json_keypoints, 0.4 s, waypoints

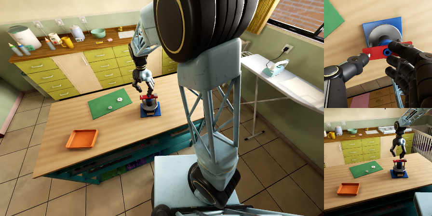R 605 300 225, 1 1 -100, -13 -99 -1, 36, tips 0 -31 175, 30 28 178, 0 28 178, -30 28 178. Camera 15 201 784, 61 -2 -79, -4 -100 0
{"arm": {"points": [604.1, 299.0, 344.7, 608.6, 327.3, 224.9, 601.2, 272.3, 224.5], "thumb": [0.0, -30.8, 175.4], "index": [30.3, 28.0, 178.1], "middle": [0.0, 28.1, 178.2], "ring": [-30.3, 28.2, 177.8]}}

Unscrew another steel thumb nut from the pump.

{"arm": {"points": [602.8, 232.3, 339.4, 620.6, 253.5, 219.4, 584.9, 210.5, 219.5], "thumb": [0.0, -30.9, 175.3], "index": [30.3, 27.2, 178.2], "middle": [0.0, 28.0, 178.3], "ring": [-30.3, 28.5, 177.6]}}
